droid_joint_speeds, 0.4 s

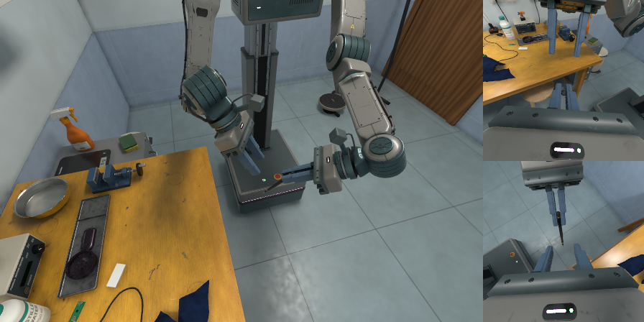R joints 26 16 102 43 -104 -46, 625 -246 215, 31 43 -85, 87 -50 6, 41. L joints 55 -20 29 47 -95 -102, 661 -176 179, -38 -77 -52, -88 47 -5, 8. Torso joints 789. Camera 967 -362 625, -65 15 -75, 26 97 -3

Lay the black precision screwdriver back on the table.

[-0.01, -0.08, -0.06, -0.08, 0.03, -0.07, 0.62, 0.00, 0.00, 0.00, 0.00, 0.00, 0.00, 0.95, 0.000]
